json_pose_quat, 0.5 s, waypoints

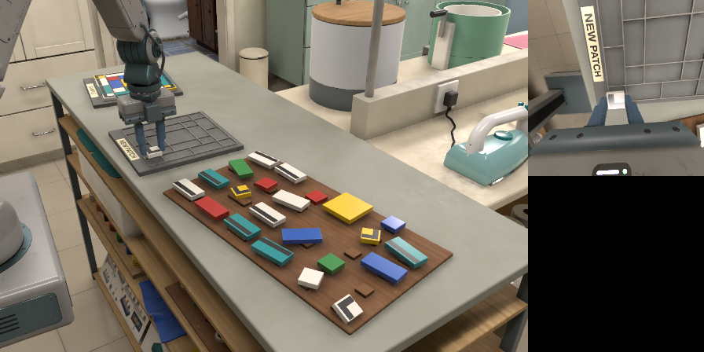R 416 262 50, 0 0 -100, 100 3 0, 31. Base. Camera 158 -732 561, 41 76 -51, 88 -48 0
{"arm": {"position": [0.416, 0.262, 0.050], "rotation": [0.001, -0.696, -0.718, 0.000], "gripper": 0.031}, "base": [0.000, 0.000, 0.000]}

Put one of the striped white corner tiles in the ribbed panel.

{"arm": {"position": [0.418, 0.263, 0.042], "gripper": 0.000}}
